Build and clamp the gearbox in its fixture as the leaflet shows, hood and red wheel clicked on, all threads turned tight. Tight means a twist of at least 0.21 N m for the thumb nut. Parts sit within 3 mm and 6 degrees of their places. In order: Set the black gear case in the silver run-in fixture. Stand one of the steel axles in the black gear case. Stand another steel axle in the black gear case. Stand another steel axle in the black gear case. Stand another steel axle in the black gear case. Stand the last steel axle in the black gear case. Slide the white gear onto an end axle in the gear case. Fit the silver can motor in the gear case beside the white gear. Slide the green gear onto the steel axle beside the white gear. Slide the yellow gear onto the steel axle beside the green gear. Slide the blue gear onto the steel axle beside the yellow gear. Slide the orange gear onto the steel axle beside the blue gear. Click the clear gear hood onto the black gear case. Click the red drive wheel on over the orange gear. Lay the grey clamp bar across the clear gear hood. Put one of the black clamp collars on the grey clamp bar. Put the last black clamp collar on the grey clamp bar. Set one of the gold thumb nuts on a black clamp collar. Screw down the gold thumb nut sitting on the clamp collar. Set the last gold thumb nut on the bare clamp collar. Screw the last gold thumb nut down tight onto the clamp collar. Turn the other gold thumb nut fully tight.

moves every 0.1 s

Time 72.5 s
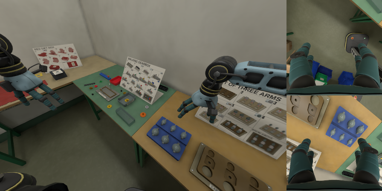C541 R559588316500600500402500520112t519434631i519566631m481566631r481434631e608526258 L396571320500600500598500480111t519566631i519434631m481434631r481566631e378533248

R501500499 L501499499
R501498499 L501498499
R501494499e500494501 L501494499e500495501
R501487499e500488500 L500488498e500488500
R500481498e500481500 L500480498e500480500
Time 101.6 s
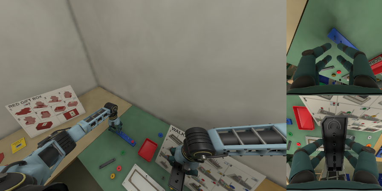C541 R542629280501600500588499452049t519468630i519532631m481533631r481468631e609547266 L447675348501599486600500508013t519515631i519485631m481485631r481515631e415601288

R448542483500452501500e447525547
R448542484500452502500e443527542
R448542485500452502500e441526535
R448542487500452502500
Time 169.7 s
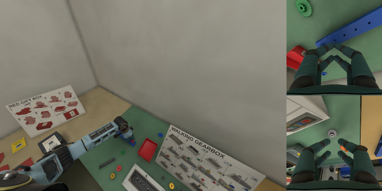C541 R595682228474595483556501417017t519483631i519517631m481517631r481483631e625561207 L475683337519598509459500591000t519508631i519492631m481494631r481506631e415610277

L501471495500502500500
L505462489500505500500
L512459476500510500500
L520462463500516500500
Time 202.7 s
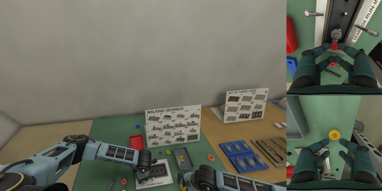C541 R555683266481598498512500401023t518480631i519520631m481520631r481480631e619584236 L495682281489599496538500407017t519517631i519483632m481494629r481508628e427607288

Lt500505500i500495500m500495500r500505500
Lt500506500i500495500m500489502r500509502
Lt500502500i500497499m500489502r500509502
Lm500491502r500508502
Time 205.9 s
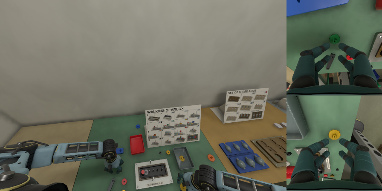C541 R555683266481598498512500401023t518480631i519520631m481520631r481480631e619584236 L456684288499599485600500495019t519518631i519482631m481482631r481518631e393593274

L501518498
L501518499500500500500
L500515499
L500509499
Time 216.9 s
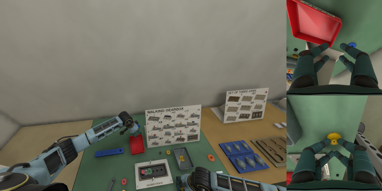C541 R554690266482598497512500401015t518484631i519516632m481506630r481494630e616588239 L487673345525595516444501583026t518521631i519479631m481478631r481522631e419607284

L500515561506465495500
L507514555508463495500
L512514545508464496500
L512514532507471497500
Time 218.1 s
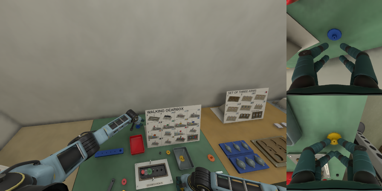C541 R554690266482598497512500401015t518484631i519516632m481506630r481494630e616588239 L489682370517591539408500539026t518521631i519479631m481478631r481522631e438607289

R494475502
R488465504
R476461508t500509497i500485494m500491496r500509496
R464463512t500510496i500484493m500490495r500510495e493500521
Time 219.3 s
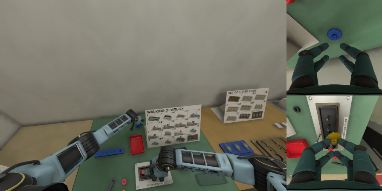C541 R513669281482598497512499401015t518484632i519516632m481506630r481493630e597594262 L490682370517591539408500539026t518521631i519479631m481478631r481522631e438607289

R465510511t500507497i500488496m500494497r500507497
R480513506501500501500t500508497i500487495m500493496r500508496
R491510502t500509497i500486495m500491496r500509496
Rt500510496i500484493m500490495r500510495
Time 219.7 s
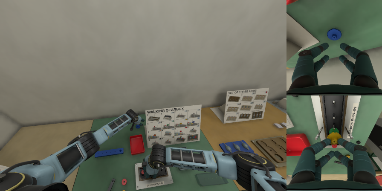C541 R506672283481598497512500401015t518485631i519516632m481506630r481494630e588597266 L490682370517591539408501539026t518521631i519479631m481478631r481522631e438607289

R500502499t500509496i500486494m500492496r500508496
Rt500506498i500490496m500496498r500504498
Rt500505499i500491497m500497499r500503499
hold
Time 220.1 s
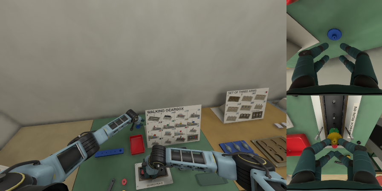C541 R506673283481598498512500401015t518485631i519516632m481506630r481494630e588598266 L490682370517591539408501539026t518521631i519479631m481478631r481522631e438607289

hold
Rt500505498
hold
hold
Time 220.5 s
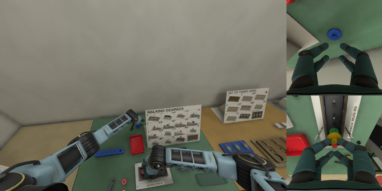C541 R506673283481598498512500401015t518485631i519516632m481507630r481493630e588598266 L490682370517591539408501539026t518521631i519479631m481478631r481522631e438607289

R501500500
R503501500
R505501500
R506501500500500499500
R507502500
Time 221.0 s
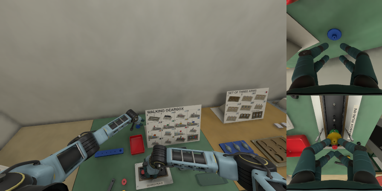C541 R508673284481598498512500401015t518485631i519516632m481507630r481493630e589598265 L490682370517591539408501539026t518521631i519479631m481478631r481522631e438607289

R507502500
R507502500
R507502500
R507502500500500499500
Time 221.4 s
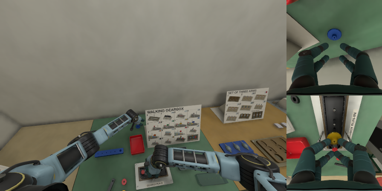C541 R510674284482598498512500401015t518485631i519516632m481507630r481493630e590597265 L490682370517591539408501539026t518521631i519479631m481478631r481522631e438607289

R506503499
R504503499
R501504499
R500504499
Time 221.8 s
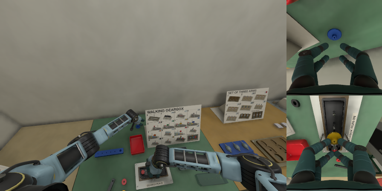C541 R511675284483598498512500401015t518485631i519516632m481507630r481493630e590597264 L490682370517591539408501539026t518521631i519479631m481478631r481522631e438607289

R499504499
R499504499
R499504499
R500505499
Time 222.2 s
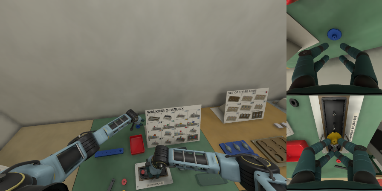C541 R511676284483598497512500401015t518485631i519516632m481507630r481493630e590598264 L490682370517591539408501539026t518521631i519479631m481478631r481522631e438607289

R500506499
R501507499
R500507499
R500507499
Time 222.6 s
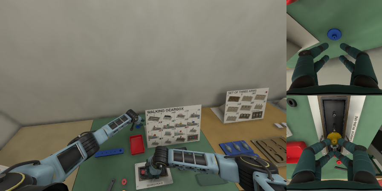C541 R511679284483598497512500401015t518485631i519516632m481507630r481493630e589599264 L490682370517591539408501539026t518521631i519479631m481478631r481522631e438607289

R500507499
R500507499
R500507499
R500506499
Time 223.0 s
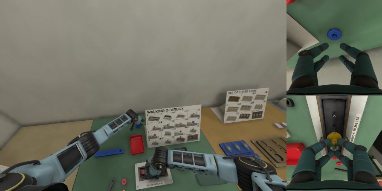C541 R511681284483598497512500401015t518485631i519516632m481507630r481493630e589600263 L490682370517591539408501539026t518521631i519479631m481478631r481522631e438607289

R500506499
R500505499
hold
hold
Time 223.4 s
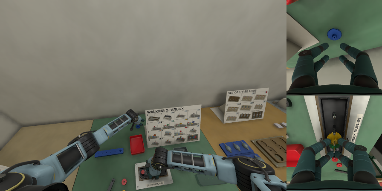C541 R511683284483598497512500401015t518485631i519516632m481507630r481493630e588600263 L490682370517591539408500539026t518521631i519479631m481478631r481522631e438607289

R500500499t500507498i500489496m500494498r500506498
hold
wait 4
Rt500506498m500495498r500505498 L500503499
R500499499t500503499i500494498m500501499r500499499 L500508498
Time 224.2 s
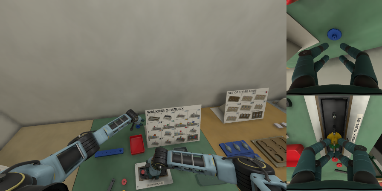C541 R511683284483598498512500401015t518485631i519516632m481506631r481494631e588600263 L490682370517591539408501539026t518521631i519479631m481478631r481522631e439607289

Rt500499499i500500499m500508500r500492500 L500514498
R500498499t500497500i500502500m500512501r500488501 L500517497500500501500
R500493499t500497500i500503500m500510501r500490501 L500517498e512496505
R501485499 L500514498e510495506
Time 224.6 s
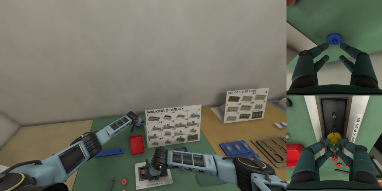C541 R511682284483598498512500401019t518482631i519517631m481516631r481484631e588600263 L490687370517591539408500539026t518521631i519479631m481478631r481522631e442607289

R508473501
R517464503t500495500i500505500m500506500r500494500 L500503499t500494500i500506500m500506500r500494500
R534467506t500495500i500505500m500506500r500494500 Lt500489500m500511500r500489500
R548476508 Lt500495500m500507500
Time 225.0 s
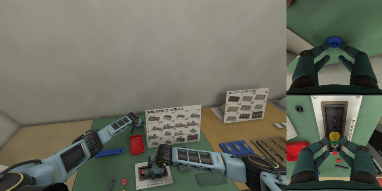C541 R514674285483598498512500401025t518479631i519520632m481520631r481480631e595595263 L490689370516591539408500539022t518519631i519480632m481481631r481519631e443606291

R560490510 Lt500500499i500506500m500505500r500495500
R566499512 Lt500496498i500505498m500502499r500499499
R569506512 Lt500492497i500509496m500506497r500495497
R569508513 Lt500489496i500514494m500511495r500491495
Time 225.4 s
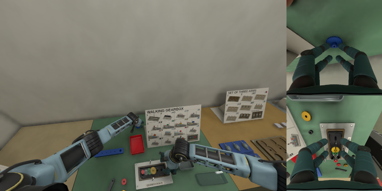C541 R533670288482598498512500401031t518476631i519523632m481524631r481476631e607588255 L490689370516591539408500539019t518518631i519482632m481488631r481512630e442606291

R569509513e526479477 Lt500488497r500491496
R569509513
R569509512
R569509512
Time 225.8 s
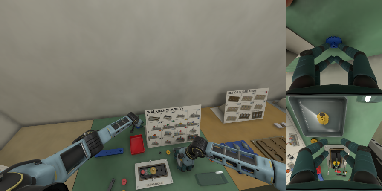C541 R558674293482598497512500401031t518476631i519523632m481524631r481476631e615582247 L490689370516591539408500539018t518516632i519481631m481494628r481507628e443606291

R569509513
R569508513
R569508513
R569509512
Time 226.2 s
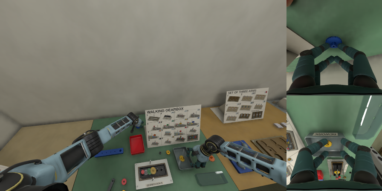C541 R581677297482598497512499401031t518476631i519523632m481524631r481476631e619579242 L490689370516591539408500539018t518516632i519481631m481494628r481507628e442606291

R569509512
R568509512
R565508511501499499500
R560507511
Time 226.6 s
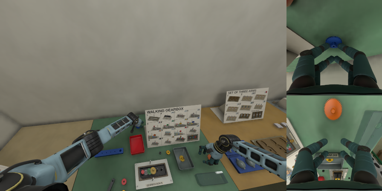C541 R603680301482598497512499401031t518476631i519523632m481524631r481476631e618580242 L489689370516591539408500539018t518516632i519481631m481494628r481507628e442606291

R547505508
R533504506
R518502503
hold
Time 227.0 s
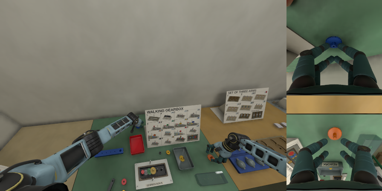C541 R616682304482598497513500401031t518476631i519523632m481524631r481476631e616582244 L489689370516591539408500539018t518516632i519481631m481494628r481507628e442606291

hold
hold
hold
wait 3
R498498499
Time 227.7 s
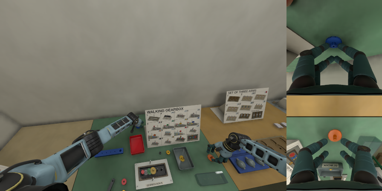C541 R617682304483598498513500401031t518476631i519523632m481524631r481476631e616582244 L489689370516591539408500539018t518516632i519481631m481494628r481507628e442606291

hold
hold
hold
L499494499
L498486498
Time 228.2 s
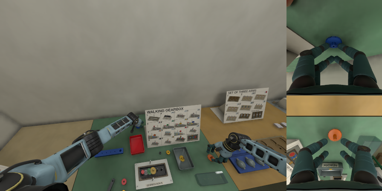C541 R617682304483598498513500401031t518476631i519523632m481524631r481476631e617582244 L489689370516591539408500539018t518516632i519481631m481494628r481507628e442606291

L498475491500502499500t501491496i500514495m500502499r500498499
R499499499 L497468481500505500500t500494498i500510497m500499501r500501501
L497469463500510500500t500493497i500511496
L497474448500515500500t500492497i500513496m500502499r500498499
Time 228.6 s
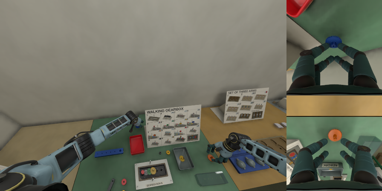C541 R617682304483598498513500401031t518476631i519523632m481524631r481476631e617582244 L489681365518591538410499543019t518516631i519481631m481493629r481508629e432607288

L497480436500519499500t500491496i500514495m500504498r500496498
L497484431499520499500t500490497i500516495m500505498r500495498
L499485429499521500500t500490496i500516494m500505498r500495498
L502486429499522500500
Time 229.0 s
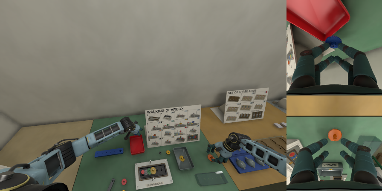C541 R617682304483598498513500401031t518476631i519523632m481524631r481476631e617582244 L489674344525590534420499561018t518516631i519481632m481494628r481507628e415608280

L508486430499522500500
L515486431499523499500e478494488
L523485434499523500500e488496493
L530484437499523500500
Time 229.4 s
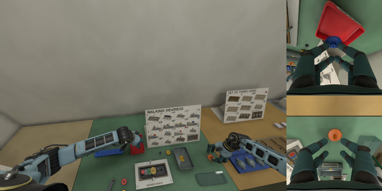C541 R617682304483598498513500401031t518476631i519523632m481524631r481476631e617582244 L492670325532590528435499576019t518516631i519481632m481494628r481506628e407606275

L538484442499523500500
L545485446499522499500
L550485451499522499500
L553486455499521499500t500491497i500515495m500502499r500498499
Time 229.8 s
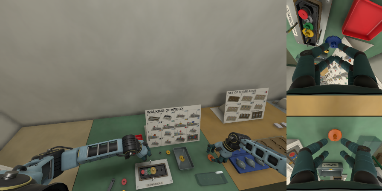C541 R617682304483598498513500401031t518476631i519523632m481524631r481476631e617582244 L506665304538591518459500591019t518516631i519481632m481494628r481506628e412609275

L553489458500520500500t500494499i500510497m500499501r500501501
L551496460500519500500t500495498i500509497m500497501r500503501
L544508465500517500500i500510497m500499500r500501500e539510506
L536519472500514500500
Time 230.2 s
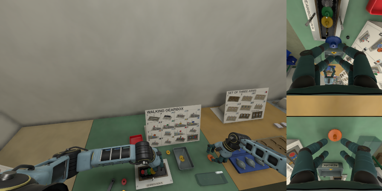C541 R617682304483598498513500401031t518476631i519523632m481524631r481476631e616582244 L523664291541591509479500598019t518516631i519481632m481492629r481508629e425614276

L523524482500509499500t500493498i500511496m500501499r500499499
L512523490i500512496m500502499r500498499
L503515495500502499500t500492498i500514496m500503499r500497499
L500508497t500491497i500515495m500504499r500496499
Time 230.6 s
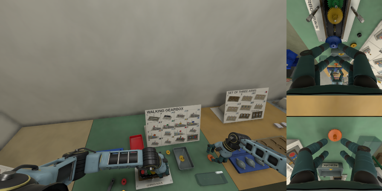C541 R617682304483598498513500401031t518476631i519523632m481524631r481476631e616582244 L529671286542591506487500599019t518516631i519481632m481493628r481507628e430615276

Li500514495m500503499r500497499
Lt500494498i500509497m500498501r500502501
L499500500t500495498
hold
hold
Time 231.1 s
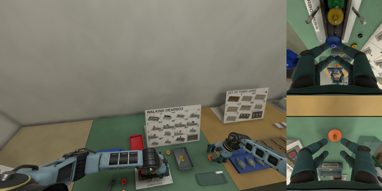C541 R617682304483598498513500401031t518476631i519523632m481524631r481476631e616582244 L530672286542591505488500599019t518516631i519481632m481492629r481509629e430616276

hold
L498499500
hold
hold
hold
L499500499
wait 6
L498500499
L496501499499500501500
L495502499
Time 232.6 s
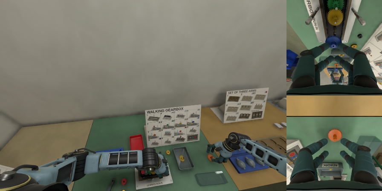C541 R617682304483598498513500401031t518476631i519523632m481524631r481476631e616582244 L529672286542591505487500599019t518516631i519481632m481492629r481509629e430616276

L494502500499500502500
L493502500499500502500
L493502500499500502500
L492502500499500502500
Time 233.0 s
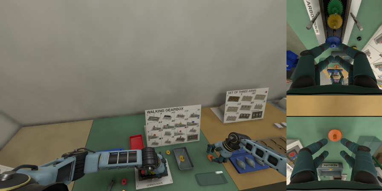C541 R617682304483598498513500401031t518476631i519523632m481524631r481476631e616582244 L527673287540592504487501599019t518516631i519481632m481492629r481509629e429615276

L493502500499500502500
L494503500
L495504500499500501500
L497504499
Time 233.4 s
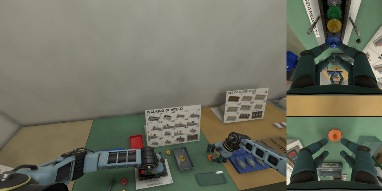C541 R617682304483598498513500401031t518476631i519523632m481524631r481476631e617582244 L526674287538592503487502599019t518516631i519481632m481492629r481509629e429615276

L499504499
L500503499
L501503500
L501503500
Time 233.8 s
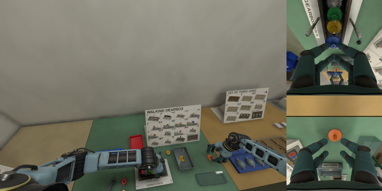C541 R617682304483598498513500401031t518476631i519523632m481524631r481476631e616582244 L526675287538593503487502599019t518516631i519481632m481492629r481509629e429615276

L500504499
L499505499
L498506499
L498507499
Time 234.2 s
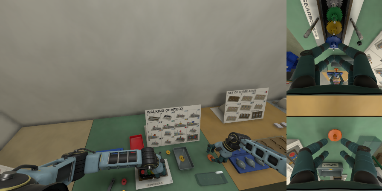C541 R617682304483598498513500401031t518476631i519523632m481524631r481476631e617582244 L526677287538593503487502599019t518516631i519481632m481492629r481509629e430616275

L499507499
L499507499
L499506499
L499506500
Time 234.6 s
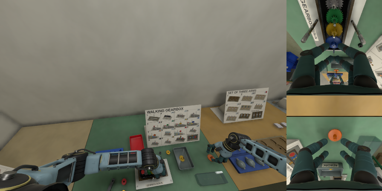C541 R617682304483598498513500401031t518476631i519523632m481524631r481476631e617582244 L526679287538593503487502599019t518516631i519481632m481492629r481509629e430616275

L499506500
L499505499
L499503499
hold
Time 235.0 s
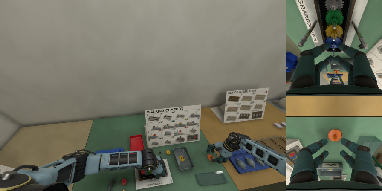C541 R617682304483598498513500401031t518476631i519523632m481524631r481476631e617582244 L526681287538593503487502599019t518516631i519481632m481492629r481509629e430616275

L499500499t500494498i500509497
Li500510497m500501500r500499500
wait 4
R496504498 L499499500
R493509496500501500500 Lt500496499i500507498m500497501r500503501
R492515496 Lt500501500i500502499m500491502r500509502
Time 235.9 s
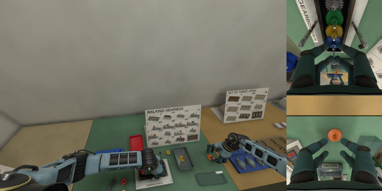C541 R617683304483598498513500401031t518476631i519523632m481524631r481476631e616582245 L526681287538593503487502599019t518516631i519481632m481492629r481508629e430616275

R494518497 L499498500t500504500i500499500m500488502r500512502
R496519498 L499492499m500490501
R498517499 L498485499500502500500i500498500
R499511499 L494475497500511501500
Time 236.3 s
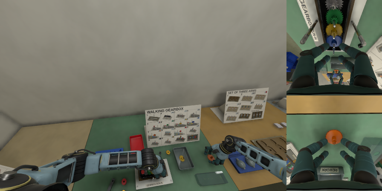C541 R615689303482598498512500401031t518476631i519523632m481524631r481476631e614586246 L526679287538593503488502599023t518520631i519480631m481481631r481519631e430616275

Rt500506500i500493500m500493500r500506500 L490469494500521501500t500505500i500495500m500494500r500506500
Rt500511500m500489500r500511500 L485472491500532502500t500507500i500492500m500492500r500508500
Rt500506500m500494500r500506500 L481479490501540503500
Rt500501500i500492499m500494500r500506500 L478487489501544503500
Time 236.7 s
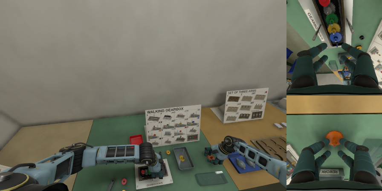C541 R615690303482598498512500401023t518481632i519520632m481517631r481483631e613587247 L523671285536593495511502599034t518525631i519475631m481475631r481525631e427611281

Rt500504498i500494498m500497499r500503499 L477492489501546503500
Rt500508497i500489496m500492497r500507497 L476496489501546503500
Rt500512496i500485494m500489495r500511495 L476499489501547503500
Ri500484494m500490495r500510495 L475501489501547502500
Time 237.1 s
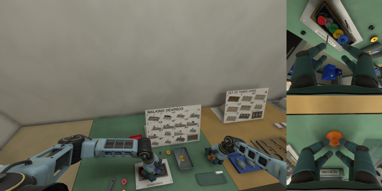C541 R615690303483598498512500401023t518481631i519520632m481511630r481488630e613587247 L515668281526595481558501582038t518527631i519472631m481472631r481528631e425606288

Rm500494497r500507497 L474502490501547502500
L473503491502547502500
Rr500503499 L473504491502546502500
L473504492503546501500
